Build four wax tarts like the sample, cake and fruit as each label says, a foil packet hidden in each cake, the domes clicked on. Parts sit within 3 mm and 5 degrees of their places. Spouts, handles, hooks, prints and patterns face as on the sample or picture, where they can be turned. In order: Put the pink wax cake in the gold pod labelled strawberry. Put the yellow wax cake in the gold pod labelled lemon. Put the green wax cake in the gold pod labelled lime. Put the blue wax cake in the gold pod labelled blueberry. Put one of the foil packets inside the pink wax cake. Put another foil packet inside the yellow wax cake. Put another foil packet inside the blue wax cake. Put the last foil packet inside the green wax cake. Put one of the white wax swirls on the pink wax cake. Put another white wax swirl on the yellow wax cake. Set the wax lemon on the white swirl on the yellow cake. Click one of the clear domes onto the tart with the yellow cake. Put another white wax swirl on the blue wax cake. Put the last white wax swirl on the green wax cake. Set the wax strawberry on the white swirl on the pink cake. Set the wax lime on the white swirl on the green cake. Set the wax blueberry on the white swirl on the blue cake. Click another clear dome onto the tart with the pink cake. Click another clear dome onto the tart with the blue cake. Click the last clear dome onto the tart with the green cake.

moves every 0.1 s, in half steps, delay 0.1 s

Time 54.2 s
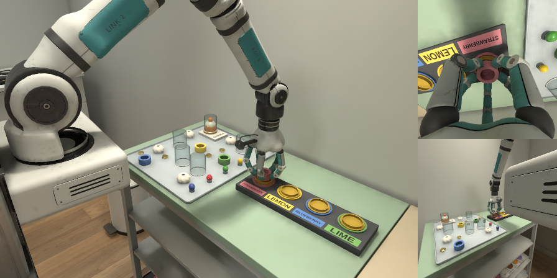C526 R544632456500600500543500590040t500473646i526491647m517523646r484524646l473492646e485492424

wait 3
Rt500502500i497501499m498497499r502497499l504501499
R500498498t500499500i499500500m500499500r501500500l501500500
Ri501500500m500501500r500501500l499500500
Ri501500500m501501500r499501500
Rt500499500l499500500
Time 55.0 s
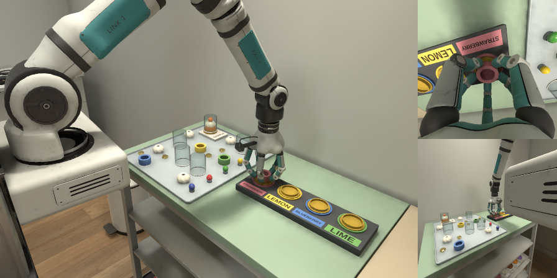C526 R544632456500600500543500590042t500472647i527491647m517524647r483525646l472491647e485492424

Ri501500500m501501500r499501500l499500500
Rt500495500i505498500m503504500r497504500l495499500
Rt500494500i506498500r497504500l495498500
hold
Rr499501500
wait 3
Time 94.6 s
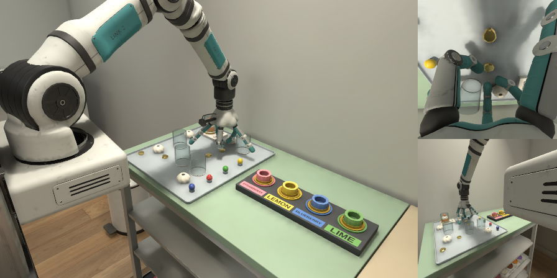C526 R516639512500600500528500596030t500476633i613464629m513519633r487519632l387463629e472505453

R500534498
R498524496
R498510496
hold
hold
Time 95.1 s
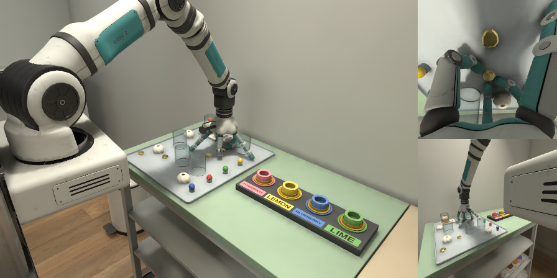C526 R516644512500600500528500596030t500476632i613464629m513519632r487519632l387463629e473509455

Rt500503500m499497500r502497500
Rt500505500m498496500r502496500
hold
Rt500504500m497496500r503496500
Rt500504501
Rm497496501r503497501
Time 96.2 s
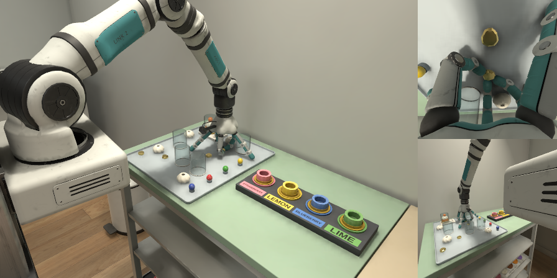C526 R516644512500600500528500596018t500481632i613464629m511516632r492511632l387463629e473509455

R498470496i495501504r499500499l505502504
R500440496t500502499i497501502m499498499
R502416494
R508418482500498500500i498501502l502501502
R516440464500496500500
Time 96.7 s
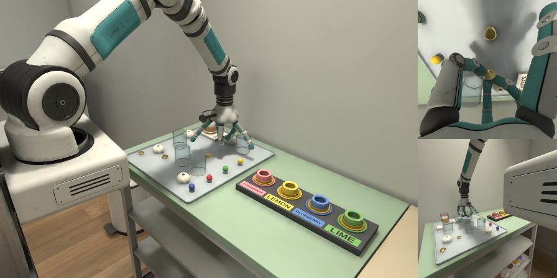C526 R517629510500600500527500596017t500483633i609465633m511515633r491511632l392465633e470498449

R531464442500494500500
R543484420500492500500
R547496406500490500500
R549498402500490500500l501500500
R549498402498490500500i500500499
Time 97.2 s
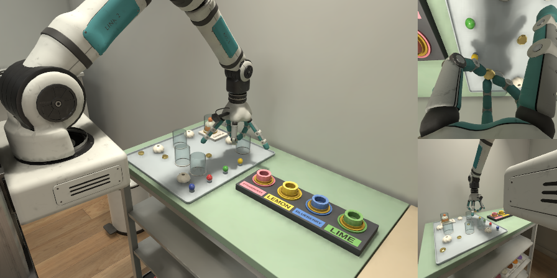C526 R527624492500600501521499598017t500483632i606466635m510515632r491511632l394466635e473492441

R549500404498490500500
R549502404500490500500i499500500
R549504402500490500500
R545508408500490500500
R541514422500492498500
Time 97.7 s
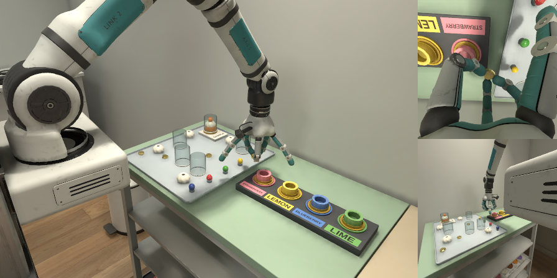C526 R540625466500600500511500599017t500483632i605466635m510515632r491511632l395466635e480489428

R529522446498494498500
R512530472
R502526492
R500510498500500500500
hold
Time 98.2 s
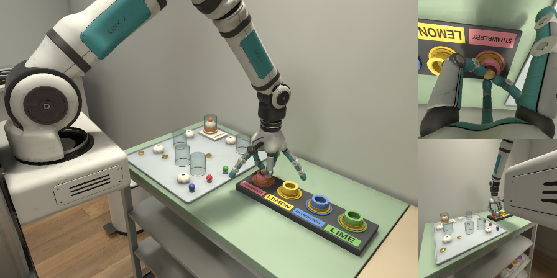C526 R546632456500600500507500600017t500483632i605466635m510515632r491511632l395466635e486493424

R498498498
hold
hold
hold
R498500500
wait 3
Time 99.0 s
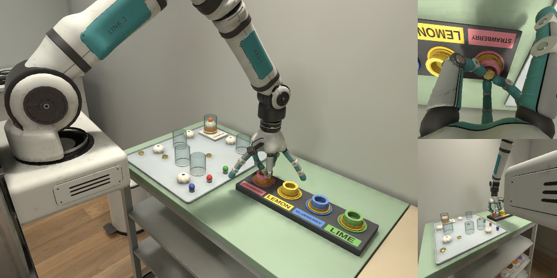C526 R545632456500600500507500600017t500483632i605466635m510515632r491511632l395466635e486493424

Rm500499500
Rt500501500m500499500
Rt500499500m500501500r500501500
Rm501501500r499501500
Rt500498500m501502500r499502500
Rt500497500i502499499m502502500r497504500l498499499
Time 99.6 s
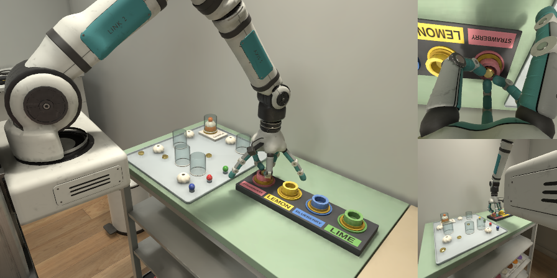C526 R545632456500600500507500600019t500482632i605466635m511516633r491512631l395466635e486493424

Rt500495500i505499497m503504500r496506501l496498497
Ri506498496m502503500r496506501l495498496
Rt500497500i504499496l495499496
Ri502499497l496499497
Ri503499497
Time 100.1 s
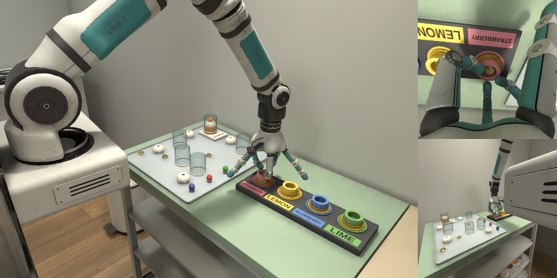C526 R545632456500600500507500600030t500477633i609465633m513519633r486518632l388464630e486493424

Ri502499498
R500492498
R498482498i504499496
R498470498i504499496l500500499
R498460500
R500460500i502499498
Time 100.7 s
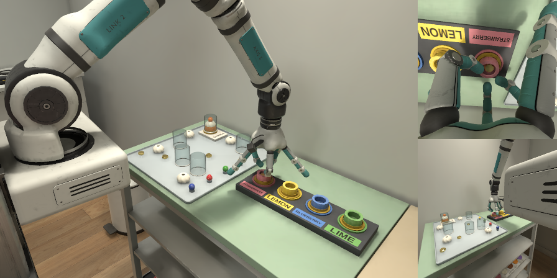C526 R545629456500600500507500600030t500477633i609465632m513519633r486519632l388464630e485491423

R500470498l496499496
R500482498l496499496
Ri504499496l496499496
Rl496499496
R498498498
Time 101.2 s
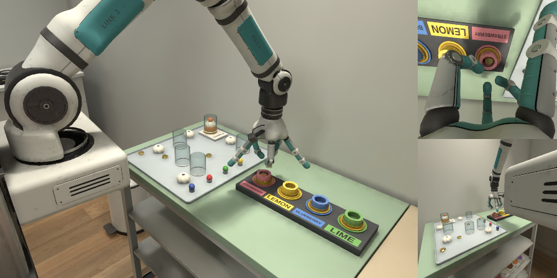C526 R545622457500600500507500600030t500477633i610465632m513519633r486519632l390465632e482487422

Rl496498496
R494494504500502500500
R484488514500504500500
R470488530500508500500
R456492546500512500500
R443498559500516500500l499500499
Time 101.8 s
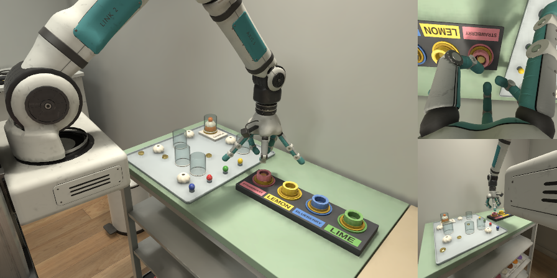C526 R539620463500600500513500599030t500477633i610465632m513519633r486519632l388463630e478485425

R435500567502518500500
R433504569502518500500
R433506569500520500500
R433508569500520500500
R433508569502518500500
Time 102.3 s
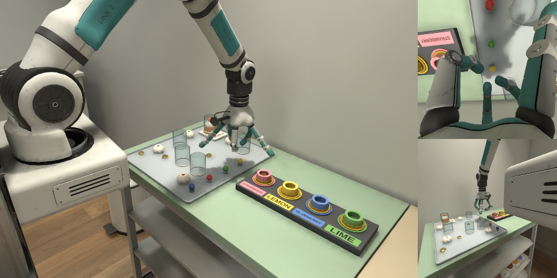C526 R523622481500600499529500596030t500477633i610465632m513519633r486519632l389464631e472485433

R433510567502518500500
R435514567500518502500
R441524559500516502500
R454538546502512500500
R470542528502508500500
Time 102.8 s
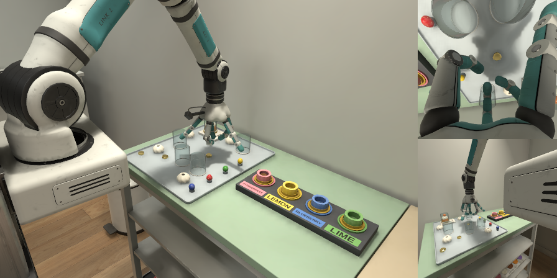C526 R505629500500600499545500589030t500477633i610465632m513519633r486519632l389464631e464490445

R488536512
R496524502
hold
hold
hold
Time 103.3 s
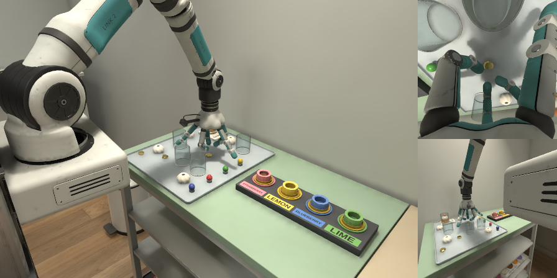C526 R503634502500600500547500588030t500477633i610465632m513519633r486519632l389464631e465493448

hold
hold
R502498496
hold
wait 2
R498510498500502500500
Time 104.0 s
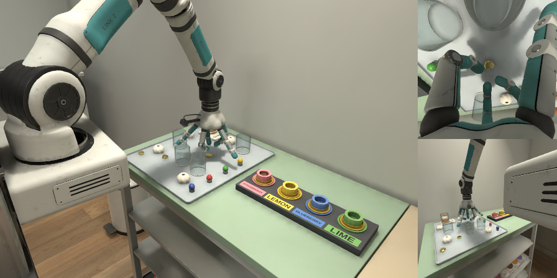C526 R504634502500600500547500588030t500477633i610465632m513519633r486519632l389464631e465493448

R498522498
R500534498
R500538498
R500532498
R500522496
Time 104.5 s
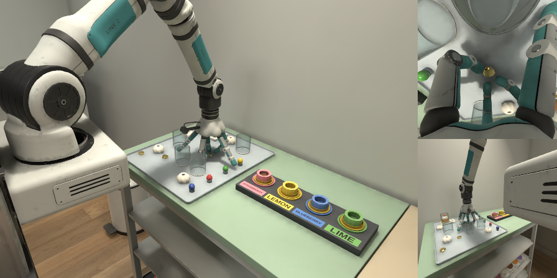C526 R503643502500600500547500588030t500477633i610465632m513519633r486519632l389464631e468499452

R500510496
hold
hold
Rt500503500i503499497m498497500r502498500
Rt500505500m498496500r503496500
hold
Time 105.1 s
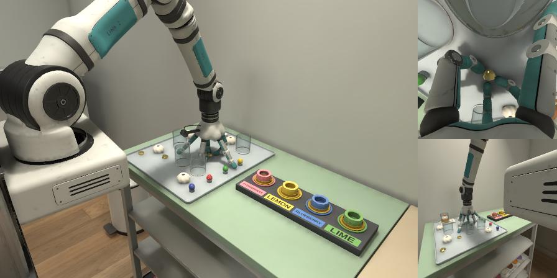C526 R504644502500600500547500588027t500479632i610465632m513518632r487517632l389464631e468500452

Rt500504500m497496500r503496500
R498502496t500504500m497496500r503496500
Rt500502500m500500501
Rt500499500r503496500
Rm501501500r503496500
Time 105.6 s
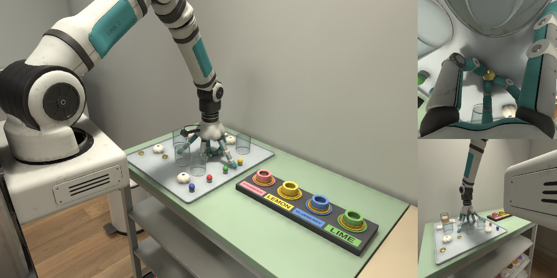C526 R504644502500600500547500588019t500482632i610465632m511516632r491512632l389464631e468500452

hold
Rt500501500m499500500r500501500
Ri501499499m499499500r500501500l500500499
Rl501500501
R498490496i499500500
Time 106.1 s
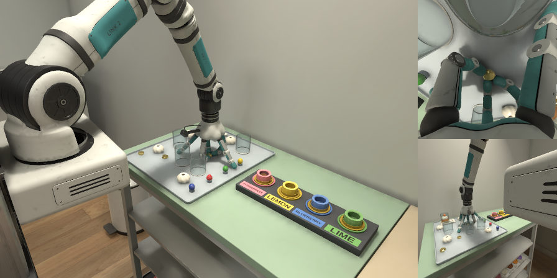C526 R504644502500600500547500588018t500482632i610464632m511516632r492511632l390464632e468500452

R498470496r500499500
R502442496i499501501l500501500
R506418492500498500500i497501503l501500501
R512412484500496500500
R522422472500494500500t500502499i497501502l501500501
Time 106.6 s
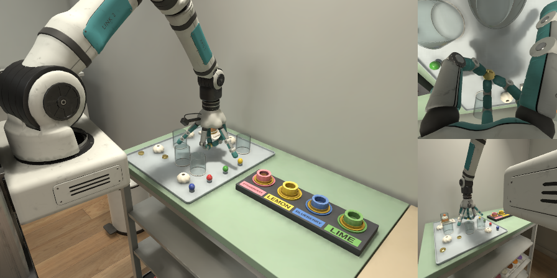C526 R505628500500600500546500589018t500482633i608465634m511515633r492511632l391464633e464489445

R538446456500488500500i501500499
R559474437500482500500
R571492425500478500500t500501499i499500500m499498499r501499499
R573498421500476500500
R571500419500478500500
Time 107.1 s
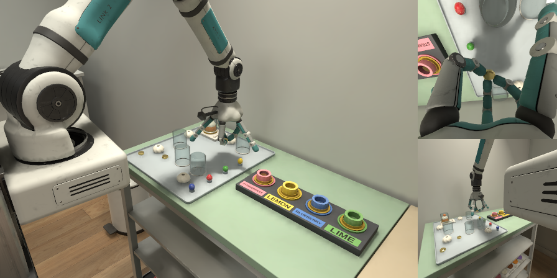C526 R521621484500600501530499595017t500482632i606466635m511515633r492511632l392465634e470485434

R571500421498478500500
R573498421498478500500
R573498421500478500500
R573500421500476498500
R571504421500476498500
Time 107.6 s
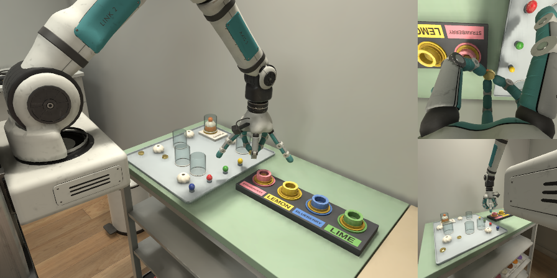C526 R541622462500600500509500600017t500482632i605466635m511515633r492511632l392465634e480486425

R571506421500478498500
R571508421500478500500
R567516427498480500500
R557526439498482498500r501500500l499500499
R538532456500488498500
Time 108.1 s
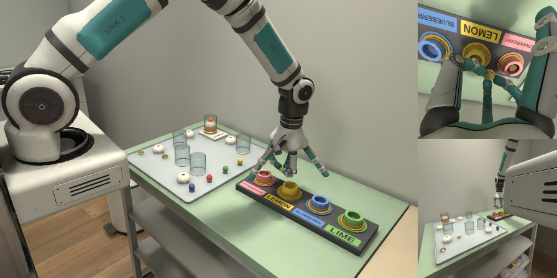C526 R559626442499600500489500599017t500482632i605466635m511515633r492511632l392465634e490493416

R516534480500494498500
R502528494
hold
hold
R498498500
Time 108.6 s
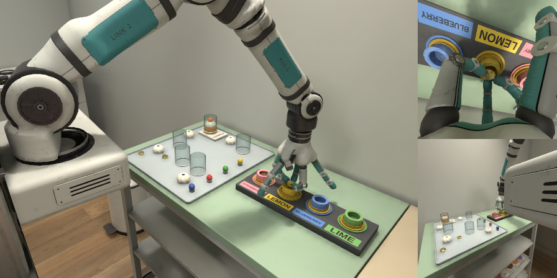C526 R562632440500600500486500599017t500482632i605466635m511515633r492511632l394466635e493497415

hold
hold
hold
R498498500
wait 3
Rm500499500l499500499
Rt500501500m500499500l499500500
Rt500499500m500501500r500501500
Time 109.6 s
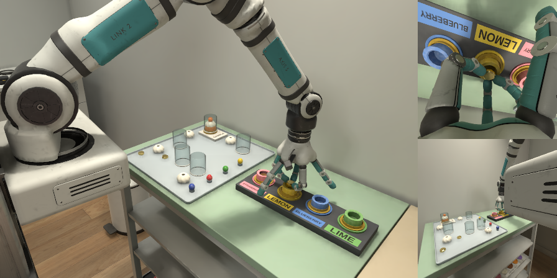C526 R561632440500600500486500599018t500482632i605466635m511515633r492512633l395466636e493497416

Rm500501500r499501500
Rt500498500m501501500r499502500l499500500
Rt500498500m501501500r498502500l502500502
Rt500495500m503504500r497504500l501500501
Rt500496500i504499497r495506500l497499497
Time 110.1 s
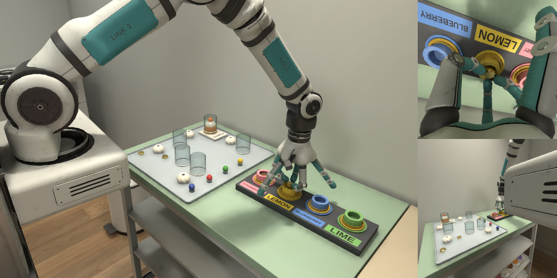C526 R561632440500600500486500599022t500480632i605466635m512516633r491513632l394466635e493497416

Ri505498496m501502499l494498495
Ri505498496l496499496
Ri504499497l494498494
Ri504499497l496499496
R498492500l495498495
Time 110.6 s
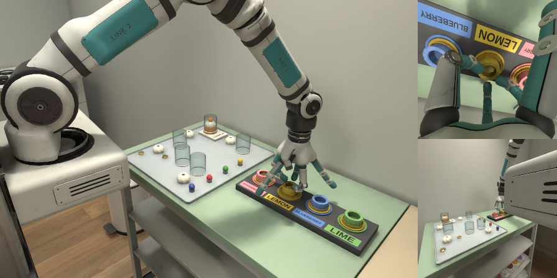C526 R561632440500600500486500599031t500476632i611464631m514519632r487519633l392465634e493497416

R498482500
R498470498
R500460498l498499498
R500460498l498499498
R498470500
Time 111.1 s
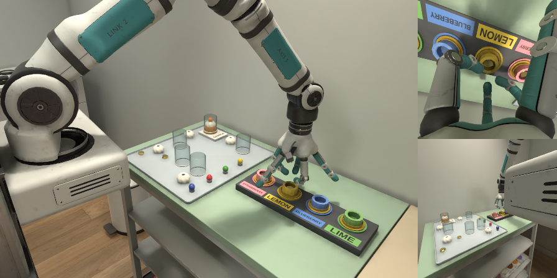C526 R561624440500600500486500599031t500476632i613463629m514519632r487519633l392465633e490493415

R498480500
Rl496499496
hold
hold
R484492508500494500500l498499498
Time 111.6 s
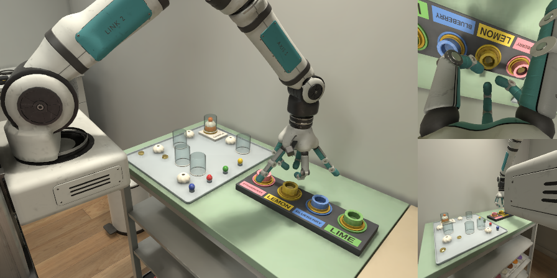C526 R561622440500600500486500599031t500476632i613463629m514519632r487519633l392465633e489491414

R466488518500484500500
R448488529500474500500
R434492537500470500500
R428494541500466502500l496499496
R428496541500464502500
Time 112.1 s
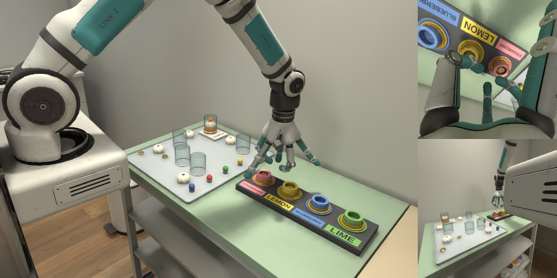C526 R547620449500600500463500593031t500476632i613463629m514519632r487519633l392464633e482485418

R428498541500466500500
R428498539502466500500l495499496
R428498539502464500500
R428500541500466502500l497499498
R428500541500466502500l496499496
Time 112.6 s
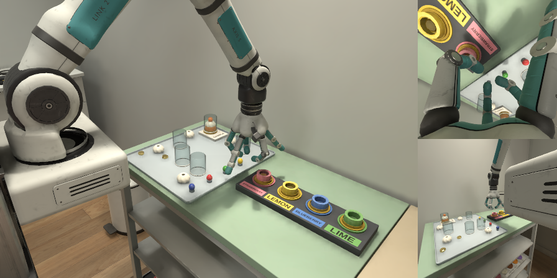C526 R527620461500600500435500576031t500476632i613463629m514519632r487519633l389464631e472480423

R428500539500464500500l498499498
R430498539500464500500
R428500541500466502500
R428500541502466502500
R430500539502466500500
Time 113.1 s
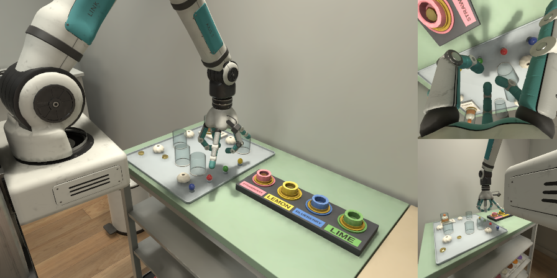C526 R509620471500600499415500553031t500476632i613463629m514519632r487519633l387463629e465477428

R430500539502466500500
R428502539500466502500
R428500539500466502500
R430500539502464500500
R430500539502464500500
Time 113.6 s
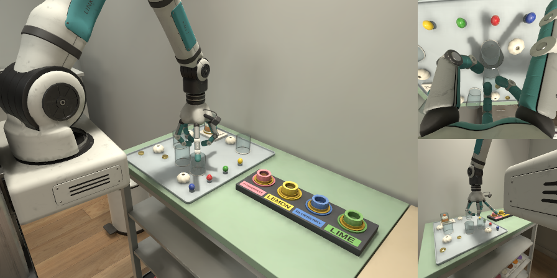C526 R488621484500600500402500519031t500476632i613463629m514519632r487519633l387463629e454476434

R428500539500466502500
R428500539500466502500
R430502539500466500500
R434502537502468500500
R440508533502470502500
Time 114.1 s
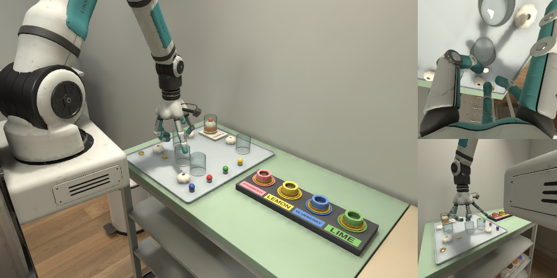C526 R468622496500600499401500486031t500476632i613463629m514519632r487519633l387463629e445476440

R460534522500480502500
R478558510500490500500
R492556502
R498538498
R500518498
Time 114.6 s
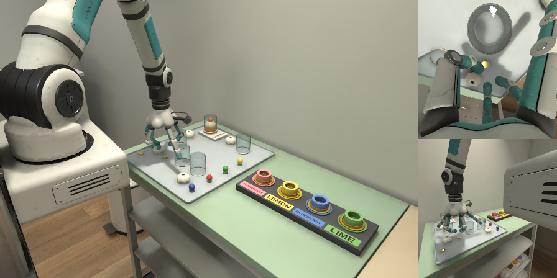C526 R462634499500600499403500476031t500476632i613463629m514519632r487519633l387463629e445484449

R500504498
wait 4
R500498496
hold
hold
hold
R500510498
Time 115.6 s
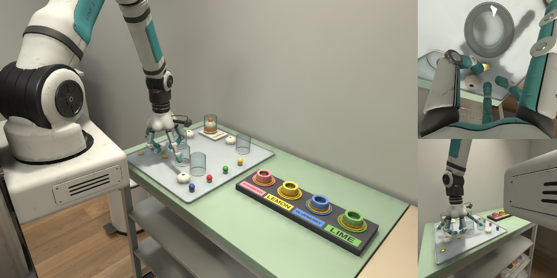C526 R463634499500600500403500476031t500476632i613463629m514519632r487519633l387463629e445484450

R500522498
R500534496
R500538498
R500534498
R500522498
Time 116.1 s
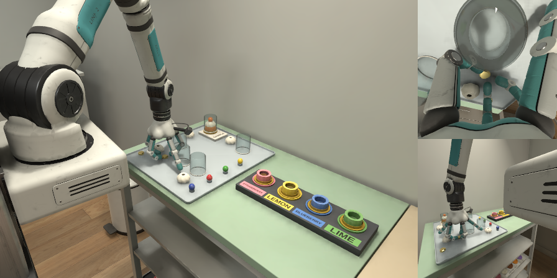C526 R463643499500600499403500476031t500476632i613463629m514519632r487519633l387463629e447490455

R500510498
hold
Rm500500501
Rt500500501r499500501
Rt500501501m500499501r500499501
Rt500504501m497497501r502496501
hold
Rt500505500m497496500r503496500
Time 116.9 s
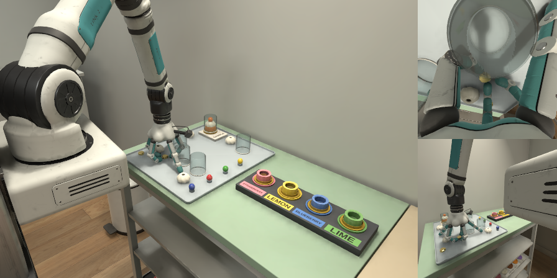C526 R463644499500600500403500476028t500478633i613463629m513518633r487518633l387463629e447491455

Rt500505500m497496500r503496500
Rm497496500r503496500
Rt500499500m497496500r500499500
Rm497496500r499500500
Rm497496500
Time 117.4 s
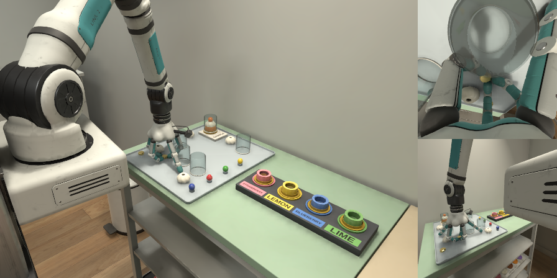C526 R463644499500600500403500476019t500482632i613463629m509513633r489516633l387463629e447491456

R500502496m497496500
Rm497496500
Rm500499500r501500500
R500498498t500501500i498501502l502501502
R502480498i497501503r501499500l503501503
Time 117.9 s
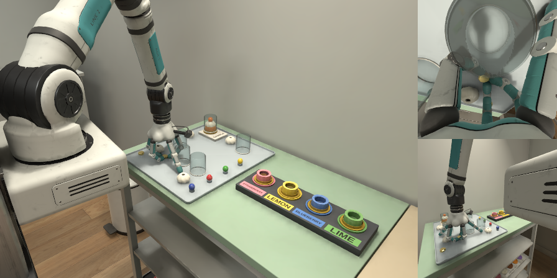C526 R462644499500600500403500476018t500481632i613463629m507510632r488515632l387463629e447491455

R502454498t500502499
R500424496i497501502l503501502
R500406496i498501502m499499499
R504396494r501499499
R510398490t500501500i497501502l503501502
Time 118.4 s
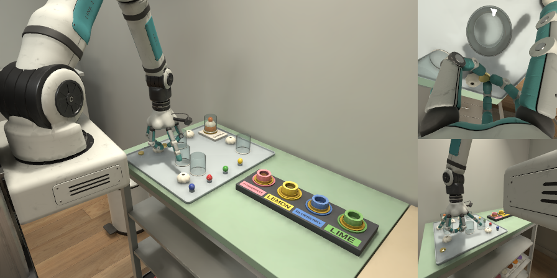C526 R463630499500600500403500476017t500481632i609465633m508510633r489515633l392465633e444481447

R526426480500504502500i499500501
R546460466500508502500
R568488451500510500500i498500501
R583502441500510500500i500500499
R589508437500510500500
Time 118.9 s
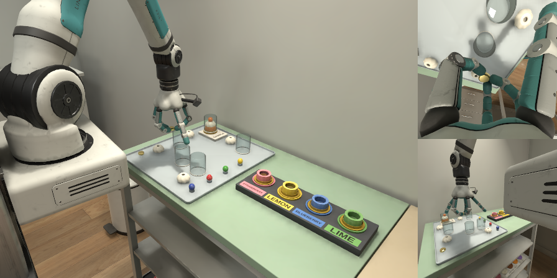C526 R475614490500600500402500482017t500482632i607465635m507510632r489515632l394465635e447472432

R589508437498512498500i499500500m500499500
R589508437498512498500
R589508435500512498500
R589508435500512498500
R589508437500512500500
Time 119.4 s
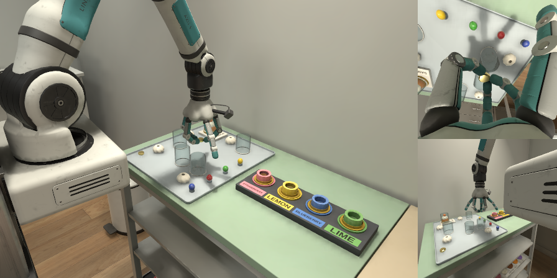C526 R500616473500600500400500493017t500481632i605465635m508510633r489515632l394466635e459473426

R589508437500512500500
R589508437500512498500
R589508437498512498500
R589508437498512498500
R589508435500512498500
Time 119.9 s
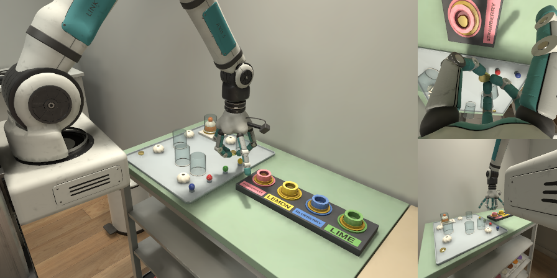C526 R525619457499600500400499505017t500481632i605465635m508510633r489515632l394466635e472478420

R589508437500512498500
R587510437500512500500
R587512437500510500500
R589512437500510498500
R587512437498512498500
